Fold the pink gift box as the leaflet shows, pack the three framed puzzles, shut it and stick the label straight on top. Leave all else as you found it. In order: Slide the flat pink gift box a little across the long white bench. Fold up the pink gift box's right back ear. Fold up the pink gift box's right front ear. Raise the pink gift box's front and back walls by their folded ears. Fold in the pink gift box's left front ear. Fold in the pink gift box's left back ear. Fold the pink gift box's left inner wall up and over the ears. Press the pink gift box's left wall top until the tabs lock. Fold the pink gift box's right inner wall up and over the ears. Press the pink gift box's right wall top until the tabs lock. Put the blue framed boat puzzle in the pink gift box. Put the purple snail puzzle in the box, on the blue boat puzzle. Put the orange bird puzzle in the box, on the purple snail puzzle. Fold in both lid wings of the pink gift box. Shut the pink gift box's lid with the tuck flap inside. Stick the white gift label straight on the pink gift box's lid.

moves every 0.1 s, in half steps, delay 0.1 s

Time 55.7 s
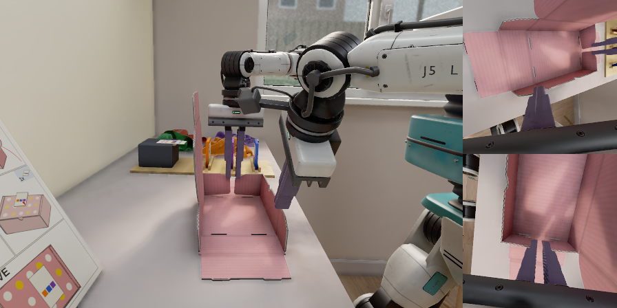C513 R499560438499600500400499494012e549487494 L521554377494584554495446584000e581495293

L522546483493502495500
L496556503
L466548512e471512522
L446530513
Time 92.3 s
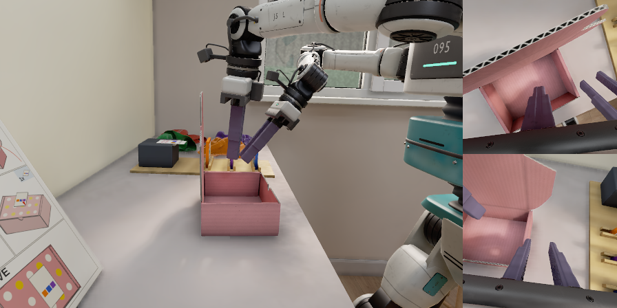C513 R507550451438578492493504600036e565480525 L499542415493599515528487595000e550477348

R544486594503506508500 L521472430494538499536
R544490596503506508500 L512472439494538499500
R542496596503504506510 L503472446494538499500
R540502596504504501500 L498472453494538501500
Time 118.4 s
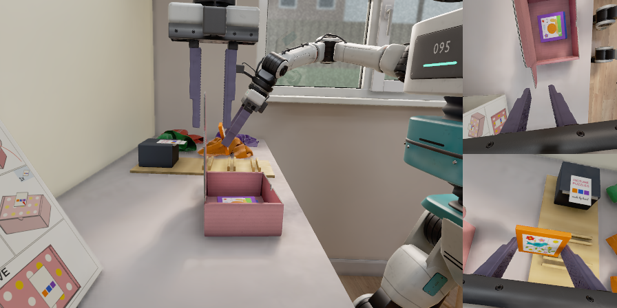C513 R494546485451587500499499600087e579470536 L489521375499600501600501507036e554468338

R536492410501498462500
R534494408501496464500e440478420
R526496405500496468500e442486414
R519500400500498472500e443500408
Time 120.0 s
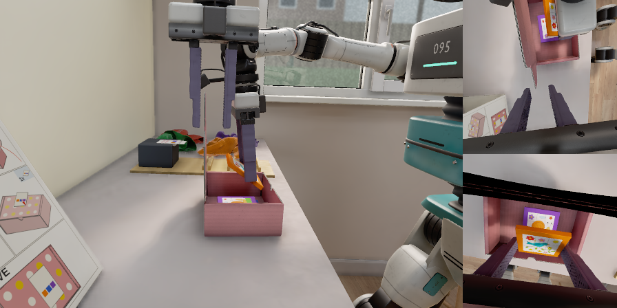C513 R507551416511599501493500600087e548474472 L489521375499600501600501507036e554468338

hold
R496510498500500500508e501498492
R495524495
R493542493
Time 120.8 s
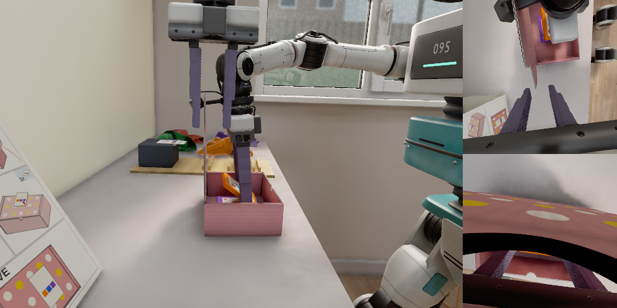C513 R505563415511599501493500600088e548480469 L489520375499600501600501507036e554468338

R498536500502500502508
R500530500
R498514500500500500514
R500506500
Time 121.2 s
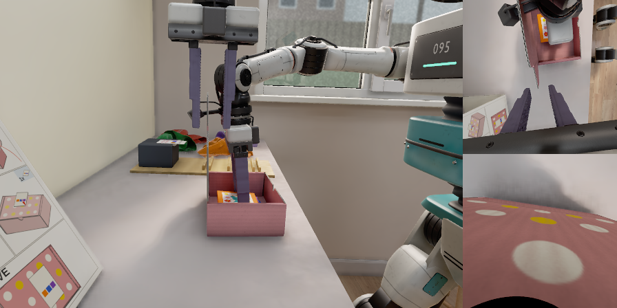C513 R504567415511599501493500600088e547484468 L489521375499600501600501507036e554468338

R500502502
R504490502
R505472505
R509442507498498500500e501456522
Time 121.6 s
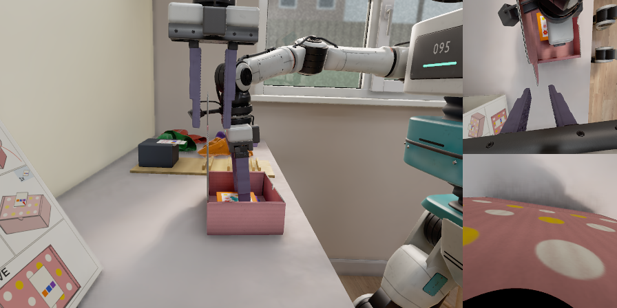C513 R505566415511599502493499600102e547484467 L489521375499600501600500507036e554468338

R511424511498494500500
R510426517500486500500
R507438525500476500497
R504448531498468502500
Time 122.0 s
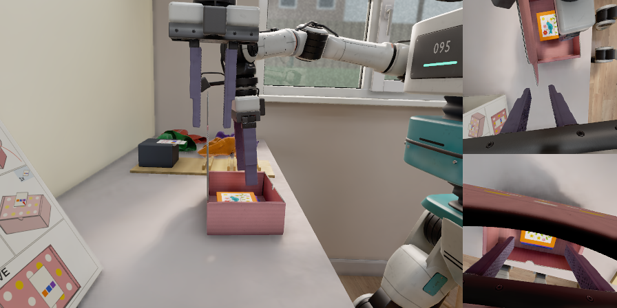C513 R507551418510599502485500599102e548474473 L489520375499600501600501507036e554468338

R502456534498464502500
R501460536498462500500
R501462536498462500497
R498462534498462502500e508478529
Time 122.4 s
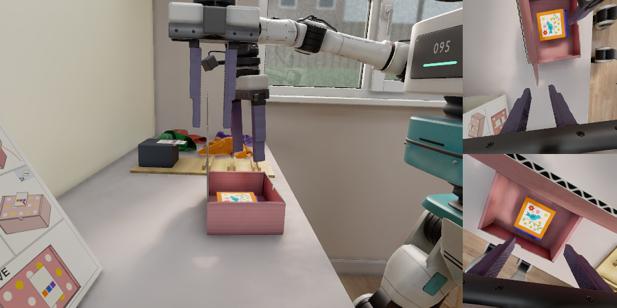C513 R507542426508600502459502591096e549469481 L489521375499600501600501507036e554468338

R494464531498462502497e507478521
R488468529500462500500
R483470526500462502497
R477474523498462502500
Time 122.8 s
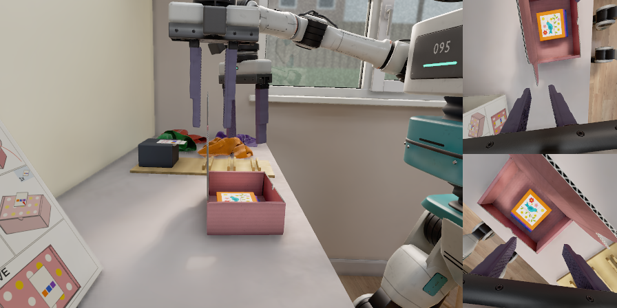C513 R505534432506600503434502575090e551465486 L489520375499600501600501507036e554468338

R475474523498462502497
R475474523498462502500
R475474523498460502497
R475474521498460502500 L500500502
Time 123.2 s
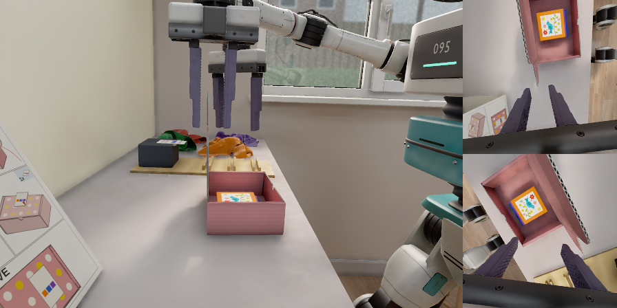C513 R500528437504600502415502553084e551464488 L489521375499600501600501507036e554468338

R473476521500462502497 L497500508
R472478517500462502500e502492488 L493502521
R466482510498462502497e499496480 L488504533
R461488503498462502500e498502469 L488504533
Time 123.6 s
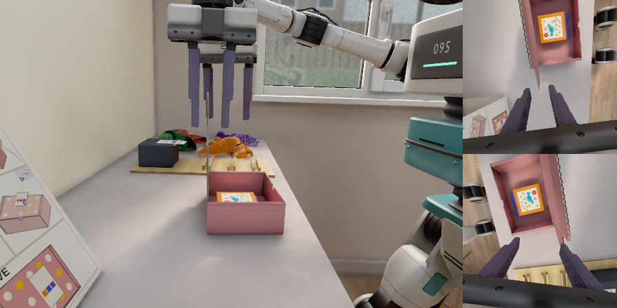C513 R494523441502600502404502526078e551464487 L488521378500600501600500507036e553468341

R458496497498462502497 L491504525
R459498493499466504500
R463500491499470504497 L499500504
R474500495499480504500 L500500500
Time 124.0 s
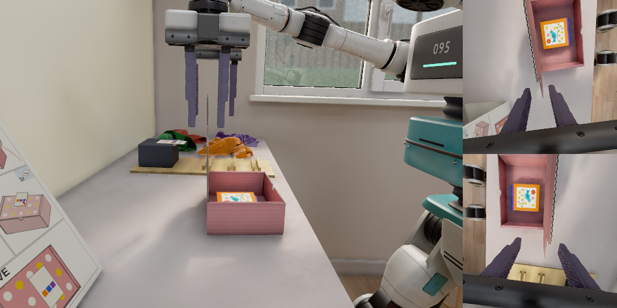C513 R486522441501600501400501500072e550465478 L486521382500600500600500507036e552468347

R486500498499490504497
R494498499
R498498500500500502497
R498500500500500500500
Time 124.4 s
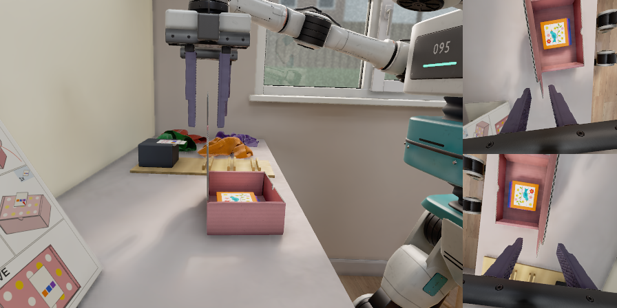C513 R483522440499600500400499493069e550466474 L486521382499600501600501507036e552468347

R498500500500500500497
hold
R500500500500500500497
hold
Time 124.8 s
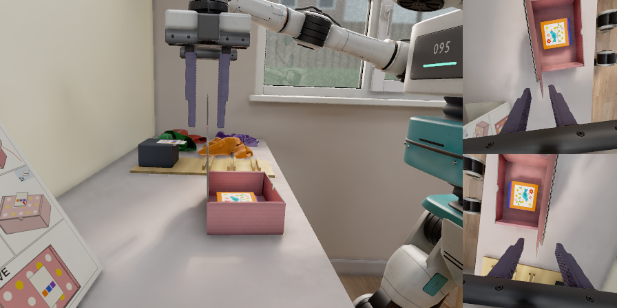C513 R483522440499600500400499493060e550466473 L486521382499600501600501507036e552468347

R500500500500500500497
hold
R500500500500500500497
hold
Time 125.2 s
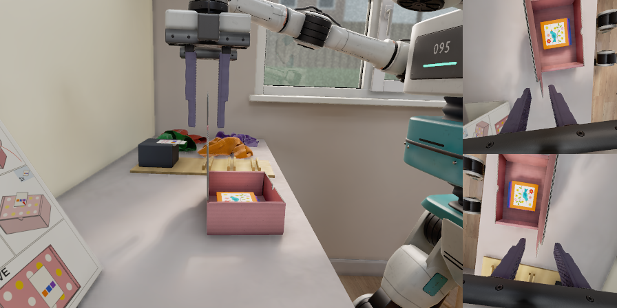C513 R483522440499600500400499493054e550466473 L486521382499600501600501507036e552468347

R500500500500500500497
hold
R500500500500500500497
hold
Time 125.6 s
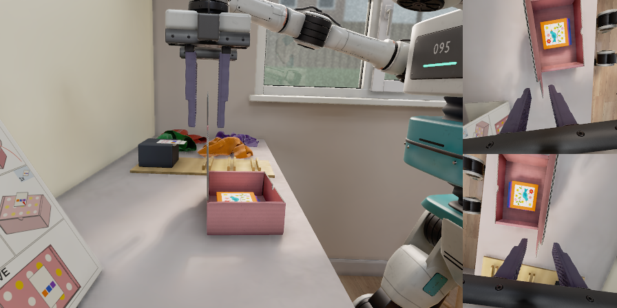C513 R483522440499600500400499493051e550466473 L486521382499600501600501507036e552468347

R500500500500500500497
hold
R500500500500500500497
hold
